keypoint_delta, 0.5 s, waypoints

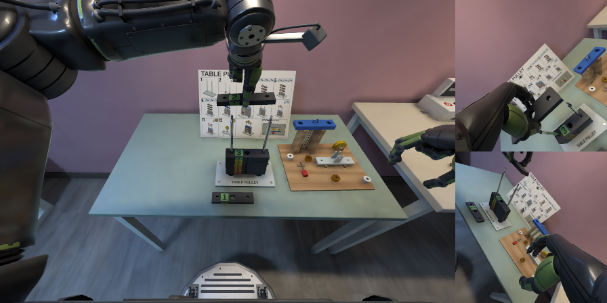R 396 300 210, -1 100 0, -41 -1 91, 52, tips 15 13 124, 24 80 125, 7 81 125, -10 40 66, -21 39 60. L 51 237 401, -4 100 5, -17 5 -98, 34, tips 14 -20 124, 24 -71 125, 6 -68 126, -10 -43 56, -22 -42 51. Base. Head 0 49. Camera 583, 0 75 66, 100 0 0

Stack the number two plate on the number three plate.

R500499499497500505501501496t500499500i500500500m500501500r500500499l500500500 L498522494503499514497501486t503470491i499511497m499518492r500500500l500500500 B499500500 E501499
